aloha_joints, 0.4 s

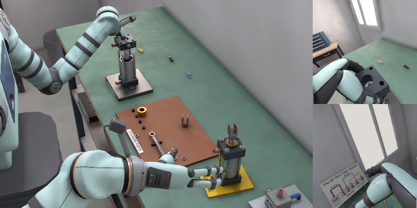R joints -26 77 43 129 70 -52 124, 411 -418 491, 72 57 -39, 63 -77 4, 81, tips 13 -10 103, 18 89 104, 3 90 105. L joints 20 13 27 103 11 -115 113, 444 512 216, 42 6 -91, 17 -99 1, 59, tips 13 -5 105, 17 -76 105, 3 -77 105. Torso joints 427. Base. Camera 219 -938 1066, 18 76 -62, 97 -25 -3
[0.352, 0.223, 0.475, 1.805, 0.198, -2.010, 1.979, 0.73, 0.013, -0.005, 0.105, 0.017, -0.076, 0.105, 0.003, -0.077, 0.105, -0.450, 1.347, 0.743, 2.258, 1.216, -0.905, 2.163, 1.00, 0.013, -0.010, 0.103, 0.018, 0.089, 0.104, 0.003, 0.090, 0.105, 0.427, 0.000, 0.000, 0.000]

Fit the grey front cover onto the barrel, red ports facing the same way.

[0.336, 0.222, 0.465, 1.792, 0.188, -1.978, 1.983, 0.55, 0.016, -0.041, 0.097, 0.017, -0.052, 0.103, 0.003, -0.064, 0.103, -0.451, 1.346, 0.743, 2.258, 1.217, -0.905, 2.162, 1.00, 0.013, -0.010, 0.103, 0.018, 0.089, 0.104, 0.003, 0.090, 0.105, 0.427, 0.000, 0.000, 0.000]
